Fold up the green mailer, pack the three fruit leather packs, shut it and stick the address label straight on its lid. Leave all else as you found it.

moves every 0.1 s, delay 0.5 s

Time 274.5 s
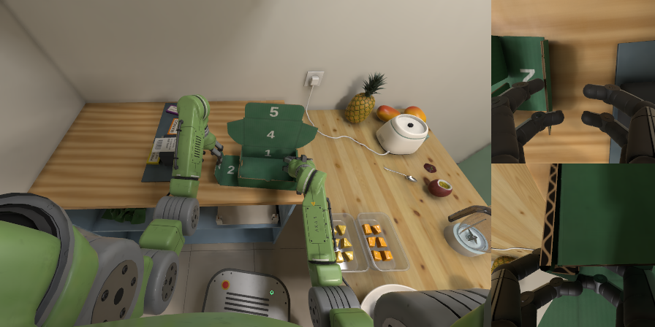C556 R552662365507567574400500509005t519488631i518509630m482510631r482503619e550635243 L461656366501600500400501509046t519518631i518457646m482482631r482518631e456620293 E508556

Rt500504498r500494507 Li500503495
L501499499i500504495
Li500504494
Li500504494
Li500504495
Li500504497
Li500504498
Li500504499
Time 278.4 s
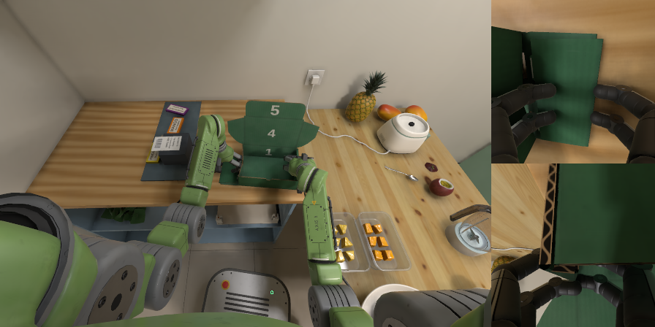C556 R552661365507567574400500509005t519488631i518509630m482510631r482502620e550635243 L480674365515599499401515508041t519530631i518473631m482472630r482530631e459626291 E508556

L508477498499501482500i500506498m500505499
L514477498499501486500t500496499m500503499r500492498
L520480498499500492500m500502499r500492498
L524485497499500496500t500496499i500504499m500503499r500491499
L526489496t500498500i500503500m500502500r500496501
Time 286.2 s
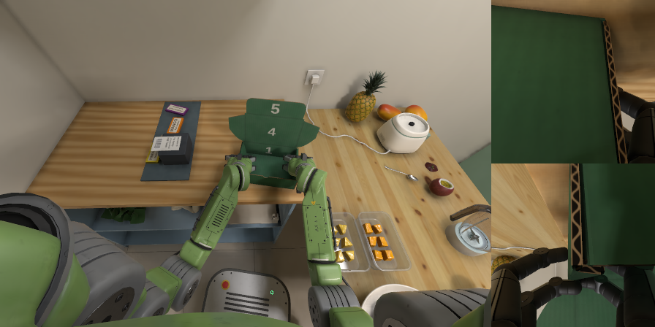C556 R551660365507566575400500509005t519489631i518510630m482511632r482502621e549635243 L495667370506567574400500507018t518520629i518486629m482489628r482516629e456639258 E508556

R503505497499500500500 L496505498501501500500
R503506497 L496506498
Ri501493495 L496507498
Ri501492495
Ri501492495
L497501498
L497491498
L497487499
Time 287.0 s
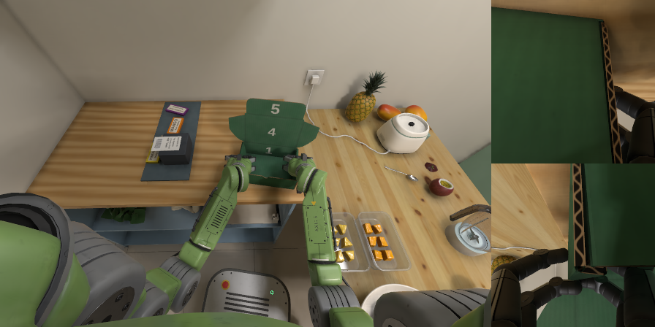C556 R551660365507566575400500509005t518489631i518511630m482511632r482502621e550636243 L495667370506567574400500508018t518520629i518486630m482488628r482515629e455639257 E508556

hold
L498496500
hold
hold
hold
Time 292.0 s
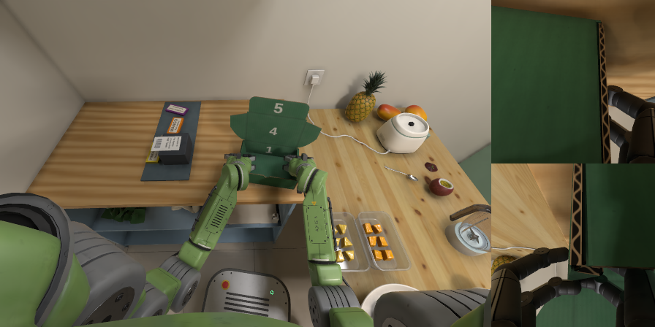C556 R552660365507566575400500509005t519489631i518511630m482510632r482501620e549636243 L495664370506567574400500508018t518520629i518485630m482487629r482514628e455639257 E508556

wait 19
Li500505497
L499499500i500502498m500501499r500501500
L499497502500501500500t500500502i500498500m500496501r500503502
L498494504500502500500t500499502i500496500m500494501r500504502
L498490505500503500500i500496500m500494501r500504502
L499488506500504500500m500495501
L501489506m500498501
R501506498 L501491506501503500500
L501494504i500502499m500501500
L500496502500501500500i500503499
hold
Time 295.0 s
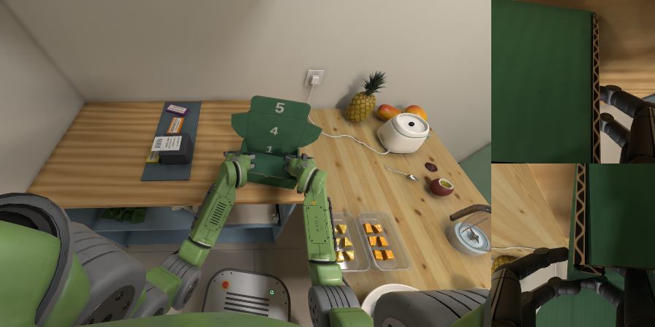C555 R552660365507566575400500509006t519489631i518511630m482510632r482501621e550636243 L495661371508567574401500511023t518519631i518479631m482481630r482518630e456638258 E508556

L500499500i500504499
hold
Li500504499
Li500504499
Li500505499
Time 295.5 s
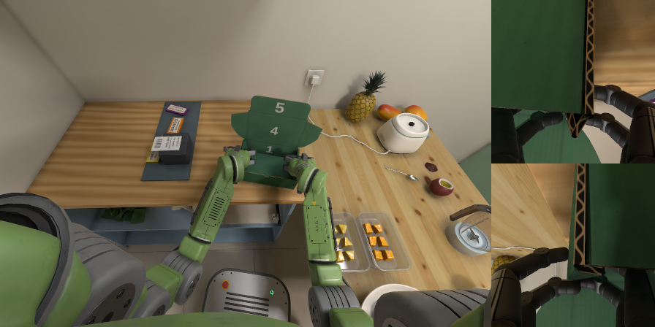C556 R552660365507566575400500509006t519489631i518511630m482510632r482501621e550636243 L495658374511567574401500515024t518519631i518479631m482481631r482519630e457638261 E508556

R501505498499501501500
R500505498499503501500 L499500502500501500500
R499504498499505500500 L498500503500502500500i500504498
R498503499499505500500 L498500503
R498502499499504500500 L498500502500501500500
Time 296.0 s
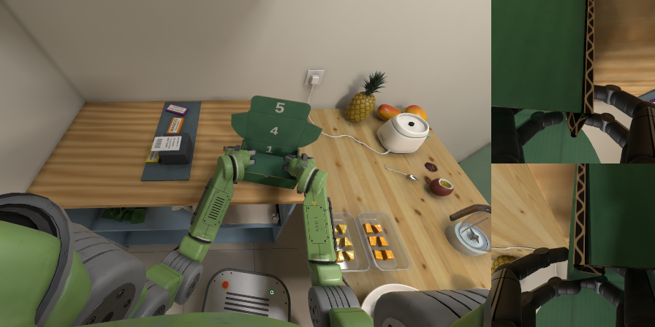C556 R552660365507566575400500509006t519489631i518511630m482510632r482501621e550636243 L495658374511567574401500515023t518519631i518480631m482481631r482519630e457638261 E508556

R499502498499503500500 L498500501i500504498
L499500500500501500500
hold
hold
L500495501501501500500t500497500i500502499m500504500r500497500
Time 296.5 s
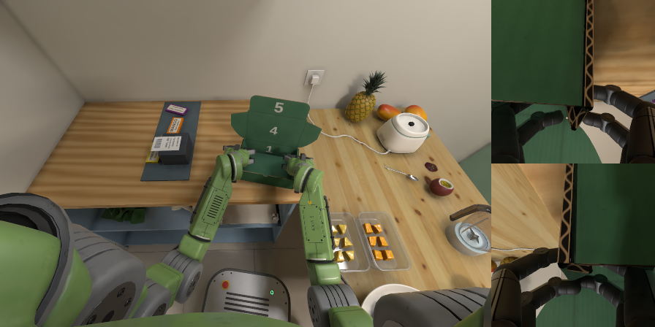C556 R551660365511566574401500515005t519489632i518510629m482510632r482501621e549635244 L494658375512567573401500516022t518519631i518481631m482481631r482519630e457638261 E508556

L500491503501502500500t500495500i500501500m500505500r500495501
L500491503500502500500m500505500r500495500
L499495501t500496500m500505500r500495500
Lt500497500i500501499m500505500r500495500
Lm500505500r500495500
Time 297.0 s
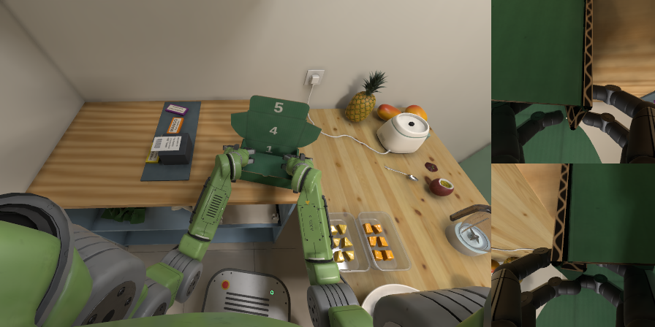C556 R551660365513567573401500517005t519489632i518510629m482510632r482501621e549635244 L494658375513567573401500517022t518519631i518480631m482481631r482519630e457638261 E508556

L500501499t500497500m500506500r500495500
L500502499t500497500i500502499m500506500r500495500
Lt500497500m500506500r500495500
R501502499 Lt500499498i500506497m500504497r500496497
Lt500494494i500515492m500511491r500489491
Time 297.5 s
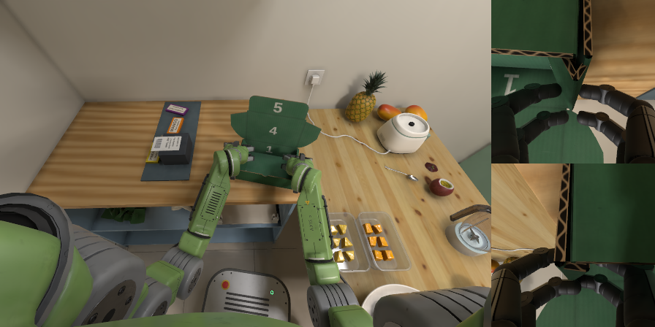C556 R551660365513567573401501517005t519489632i518510629m482510632r482501621e549635244 L494655376514567573402500519017t518512631i518479632m482488631r482512631e457637263 E508556

Lt500489490i500523486m500518484r500482485
Lt500488491i500523486m500519484r500481485
Lt500488494i500521489m500520486r500480487
Lt500490495i500519490m500518488r500482489
Lt500493497i500514493m500513492r500487493
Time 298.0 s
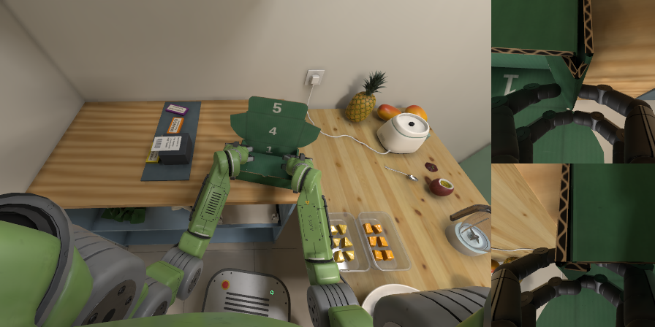C556 R551660365513567573401501517005t519489632i518510629m482510632r482501621e549635244 L494656376514567573402500519015t518510631i518479631m482494631r482507630e457637263 E508556

L500501500t500497498i500509495m500509495r500491495
L500503500
L500505500
L500505499t500495497i500511494m500511493r500489494
L500504499t500493496i500513493m500513491r500487492
L500505499t500492495i500515492m500515490r500485490
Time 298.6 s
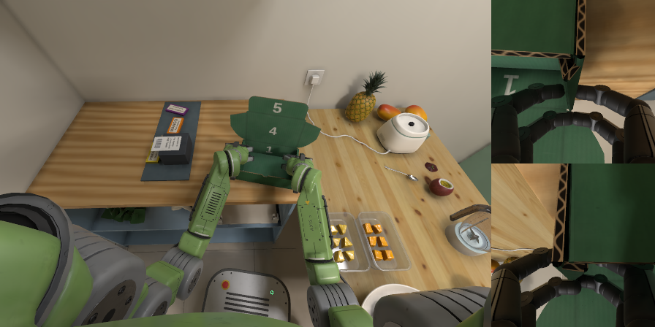C556 R551660365513567573401501517005t519489632i518510629m482510632r482501621e549635244 L494656376515567573402500519008t518507629i518483630m482495629r482505629e457637263 E508556

Lt500490494i500517490m500517488r500483488
Lt500489493i500519489m500519486r500481487
Li500520488m500520485r500480486
Lt500488493i500521488m500521485
hold
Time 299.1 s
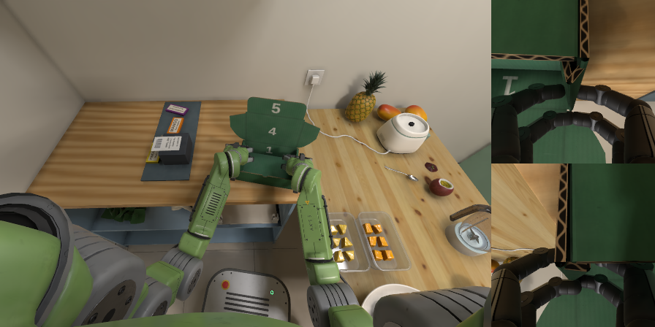C556 R551660365513567573401501516005t519488632i518510629m482511632r482502621e549635244 L495657377515566573402500519008t518508629i518484629m482495629r482505629e457638262 E508556

hold
hold
L501505499t500490494i500519489m500519486r500481487
L501507499t500492496i500515492m500516490r500485490
L501510499t500494497i500513494m500513492r500487492
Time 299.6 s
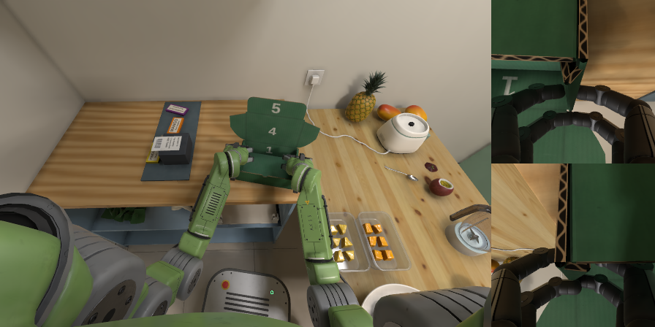C556 R551660365513567573401501516005t519488632i518510629m482511632r482502621e549635244 L494658377515567573402500519007t518507628i518484629m482495629r482505629e457638263 E508556

L501513499t500495498i500510495m500511493r500489494
Rt500505497i500493496 L501517499t500496499i500509496m500510494r500491495
L500521498i500508497m500509495r500492496
L500525498t500497499i500507498m500508496
Rr500493507 L500529498i500506499m500507497r500493497
L500531498i500505499r500494498
L499532497
